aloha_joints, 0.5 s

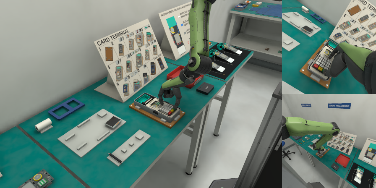R joints -63 64 119 -66 143, 153 -458 874, 9 8 -99, 9 -99 -7, 29, tips 16 20 124, 15 82 125, 6 45 63, -10 43 56. Torso joints 836. Base. Camera 804 -78 1443, -63 -52 -57, -64 77 0
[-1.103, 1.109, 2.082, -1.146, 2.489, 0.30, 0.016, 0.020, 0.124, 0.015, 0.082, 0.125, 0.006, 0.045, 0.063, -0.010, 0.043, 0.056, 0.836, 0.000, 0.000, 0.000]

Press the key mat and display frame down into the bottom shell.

[-1.086, 1.083, 2.072, -1.145, 2.459, 0.05, 0.016, 0.032, 0.122, 0.016, 0.063, 0.123, 0.006, 0.045, 0.064, -0.010, 0.043, 0.057, 0.843, 0.000, 0.000, 0.000]
